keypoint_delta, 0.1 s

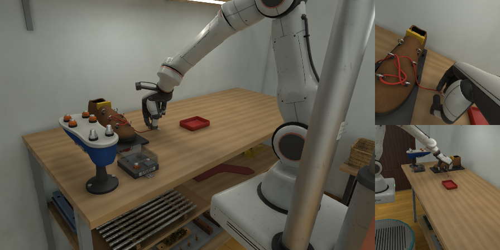R -141 417 990, -7 100 -3, -43 0 90, 3, tips 24 49 155, 25 84 157, 9 62 105, -14 57 94, -30 55 85. Base. Camera 445, 2 37 93, 100 -4 0

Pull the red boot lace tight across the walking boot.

R487510507514500503505500508t500500500i500500500m500500500r500500500l501500499 B500500500
